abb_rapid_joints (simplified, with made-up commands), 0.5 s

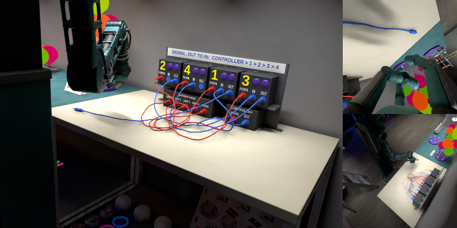R joints -28 5 116 -6 -107 -62, 413 245 116, 22 66 -71, -13 75 65, 33, tips 0 30 107, 19 11 153, -19 11 152. Torso joints 704. Base. Camera -373 -567 367, 80 52 -29, 56 -82 8
MoveAbsJ [-27.9,5.4,115.7,-5.5,-107.3,-61.7], v10, fine, tool0;
g_MoveTo 32.5;
Set_thumb [0.0,29.8,106.7];
Set_index [18.9,10.9,152.5];
Set_middle [-19.1,11.0,152.1];
Set_torso [704.2];
Set_base [0.0,0.0,0.0];

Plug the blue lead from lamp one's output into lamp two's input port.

MoveAbsJ [-38.2,16.2,95.0,-5.0,-109.2,-65.7], v200, fine, tool0;
g_MoveTo 32.2;
Set_thumb [0.0,29.7,106.7];
Set_index [18.7,10.6,152.4];
Set_middle [-19.2,10.8,152.1];
